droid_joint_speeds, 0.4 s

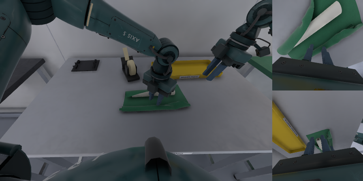R joints 104 50 -93 89 -69 89 -58, 493 -225 125, -3 26 -96, -99 -15 -1, 22. L joints 121 2 -123 94 -57 61 38, 412 -27 39, 0 1 -100, -59 -81 0, 28. Torso joints 259. Base. Head 8 45. Camera 109 11 389, 70 10 -71, 14 -99 0

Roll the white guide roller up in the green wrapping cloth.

[0.00, 0.00, 0.00, 0.00, 0.00, 0.00, 0.00, 0.80, -0.01, -0.03, -0.03, 0.10, -0.05, -0.10, 0.14, 0.74, 0.000, 0.000, 0.000, 0.000, 0.00, 0.00]
